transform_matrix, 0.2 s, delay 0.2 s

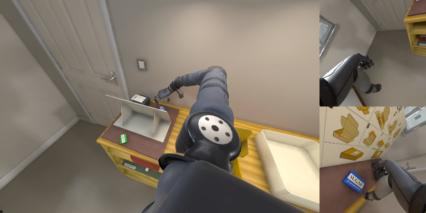R 410 -676 964, 21 -20 -96, 70 72 0, 74, tips 15 2 124, 21 91 125, 4 92 125, -12 93 122, -27 92 108. L 509 187 1056, -4 14 -99, -94 34 9, 63, tips 15 -7 124, 21 -86 125, 4 -86 125, -12 -86 122, -26 -83 111. Base. Head -60 43. Camera 92 -72 1548, 36 -63 -68, -87 -50 0
right matrix: -0.687 0.697 0.207 0.410 0.667 0.717 -0.203 -0.676 -0.289 -0.001 -0.957 0.964; gripper: 0.074; thumb: 0.015 0.002 0.124; index: 0.021 0.091 0.125; middle: 0.004 0.092 0.125; ring: -0.012 0.093 0.122; little: -0.027 0.092 0.108
left matrix: -0.348 -0.936 -0.044 0.509 -0.930 0.339 0.144 0.187 -0.120 0.091 -0.989 1.056; gripper: 0.063; thumb: 0.015 -0.007 0.124; index: 0.021 -0.086 0.125; middle: 0.004 -0.086 0.125; ring: -0.012 -0.086 0.122; little: -0.026 -0.083 0.111
base: 0.000 0.000 0.000
head: -1.050 0.750

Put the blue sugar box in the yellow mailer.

right matrix: -0.683 0.704 0.197 0.410 0.677 0.711 -0.192 -0.676 -0.275 0.003 -0.961 0.941; gripper: 0.075; little: -0.028 0.094 0.108
left little: -0.026 -0.086 0.110
